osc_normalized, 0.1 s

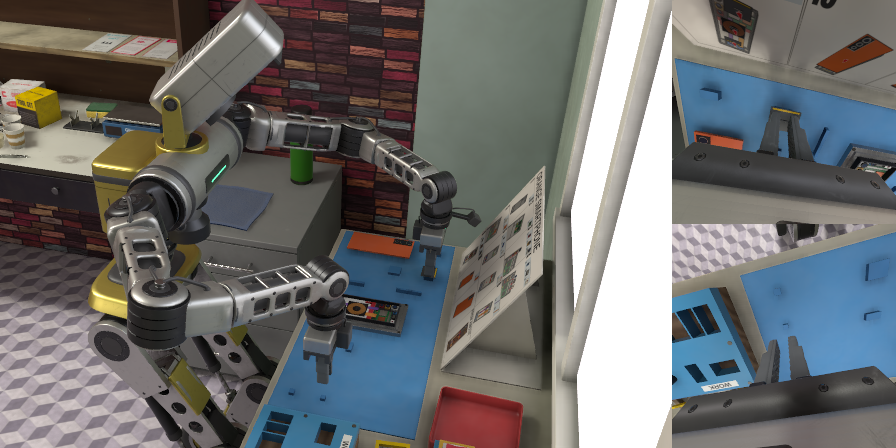R 405 -252 72, 0 0 -100, -1 100 0, 14. L 533 186 30, 0 0 -100, 1 -100 0, 13. Base. Camera 658 -1200 994, -21 82 -53, 97 26 2

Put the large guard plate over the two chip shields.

[0.000, 0.000, 0.000, 0.000, 0.000, 0.000, 0.75, -0.037, -0.098, 0.035, 0.000, 0.000, 0.000, 0.80, 0.000, 0.000, 0.000]
